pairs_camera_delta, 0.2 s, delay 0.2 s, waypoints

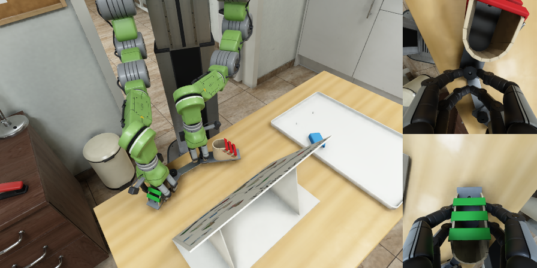R -133 185 787, 10 69 72, -89 -26 38, 39, tips 18 -27 145, 18 28 145, -18 28 145, -18 -27 145. L -11 78 867, 9 69 72, 30 67 -68, 21, tips 18 19 146, 18 -18 146, -18 -4 146, -18 6 146. Base. Camera 713, -10 -69 -72

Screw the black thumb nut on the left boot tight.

R: position x=+0 y=+2 z=+3 rotation rx=+0.2 ry=-0.1 rz=+0.8 grip=-15 thumb thumb_x=+0 thumb_y=+34 thumb_z=-16 index index_x=-1 index_y=-49 index_z=-28 middle middle_x=-1 middle_y=-50 middle_z=-30 ring ring_x=-1 ring_y=+48 ring_z=-27 | L: position x=+0 y=-3 z=+3 rotation rx=+1.6 ry=+10.8 rz=+11.4 grip=-16 thumb thumb_x=+0 thumb_y=-35 thumb_z=-22 index index_x=+0 index_y=+47 index_z=-33 middle middle_x=+0 middle_y=+44 middle_z=-39 ring ring_x=+0 ring_y=-44 ring_z=-38 | base forward=+0 left=+0 turn_left=+0.0
